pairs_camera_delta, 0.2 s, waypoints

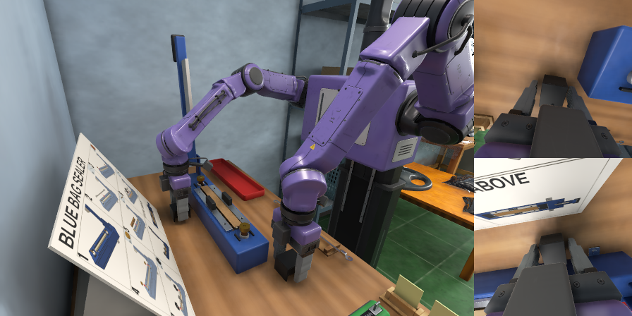R -170 152 700, -3 93 37, -49 -34 80, 60. L 116 233 527, -3 93 37, -49 -34 81, 60. Base. Camera 1231, 3 -93 -37

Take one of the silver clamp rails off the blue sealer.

R: position x=+0 y=+0 z=+0 | L: position x=+0 y=-1 z=+0
